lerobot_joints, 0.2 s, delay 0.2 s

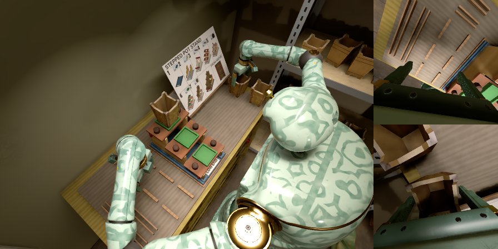R joints 91 77 -89 88 120 -101 54, 459 -515 921, 0 0 -100, 21 98 0, 110. L joints 86 53 -66 110 136 -133 -56, 466 261 1004, 0 0 -100, 34 -94 0, 110. Torso joints 296. Base. Camera 148 371 1739, 37 -44 -82, -79 -61 -3
{"right_j1.pos": 91.5, "right_j2.pos": 77.3, "right_j3.pos": -89.0, "right_j4.pos": 87.9, "right_j5.pos": 119.9, "right_j6.pos": -100.7, "right_j7.pos": 53.6, "right_grip.pos": 100, "left_j1.pos": 86.0, "left_j2.pos": 52.7, "left_j3.pos": -66.2, "left_j4.pos": 110.1, "left_j5.pos": 136.3, "left_j6.pos": -133.2, "left_j7.pos": -55.6, "left_grip.pos": 100, "t1.pos": 295.5, "forward.pos": 0.0, "left.pos": 0.0, "turn_left.pos": 0.0}

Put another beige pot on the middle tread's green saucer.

{"right_j1.pos": 90.3, "right_j2.pos": 77.2, "right_j3.pos": -89.2, "right_j4.pos": 87.7, "right_j5.pos": 118.8, "right_j6.pos": -98.7, "right_j7.pos": 52.7, "right_grip.pos": 100, "left_j1.pos": 85.9, "left_j2.pos": 52.7, "left_j3.pos": -66.2, "left_j4.pos": 110.1, "left_j5.pos": 136.3, "left_j6.pos": -133.2, "left_j7.pos": -55.7, "left_grip.pos": 100, "t1.pos": 295.5, "forward.pos": 0.0, "left.pos": 0.0, "turn_left.pos": 0.0}
